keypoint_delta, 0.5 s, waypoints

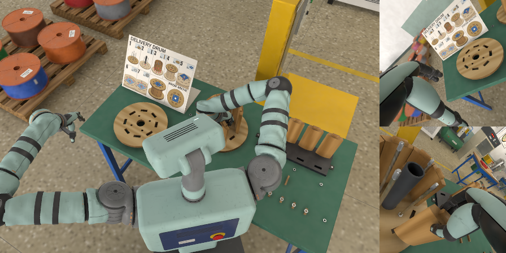R 136 1100 778, 1 100 0, 92 -1 40, 15, tips 12 26 104, 17 53 105, 3 54 105. L -446 943 650, 0 100 0, -16 0 -99, 81, tips 13 10 103, 18 -89 104, 3 -90 105. Base. Camera 1289, -1 82 57, 100 1 0

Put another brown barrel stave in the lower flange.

R436500536511501511487501489t501518493i500487496m500494498 L500500500 B500500500
